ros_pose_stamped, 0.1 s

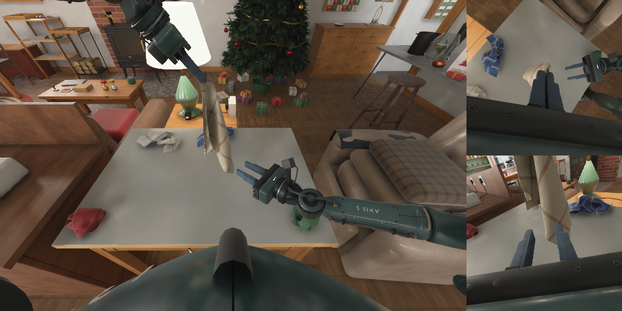R 460 -35 909, 65 74 -13, 75 -66 1, 32. L 546 82 1161, 25 -51 -82, -90 -43 0, 2. Base. Head 0 45. Camera 111 0 1320, 71 0 -71, 0 -100 0
right_pose: {position: {x: 0.4604, y: -0.0350, z: 0.9089}, orientation: {x: -0.684, y: -0.314, z: -0.601, w: 0.268}}
right_gripper: {position: 0.0317}
left_pose: {position: {x: 0.5462, y: 0.0819, z: 1.1607}, orientation: {x: 0.808, y: -0.509, z: 0.253, w: 0.159}}
left_gripper: {position: 0.0018}
base: {forward: 0.0000, left: 0.0000, turn_left: 0.000}
head: {pan: -0.001, tilt: 0.786}

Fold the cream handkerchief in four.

right_pose: {position: {x: 0.4550, y: -0.0080, z: 0.9061}, orientation: {x: -0.691, y: -0.274, z: -0.625, w: 0.237}}
left_pose: {position: {x: 0.5462, y: 0.0817, z: 1.1607}, orientation: {x: 0.807, y: -0.509, z: 0.253, w: 0.159}}
left_gripper: {position: 0.0029}
base: {forward: 0.0000, left: 0.0001, turn_left: 0.000}
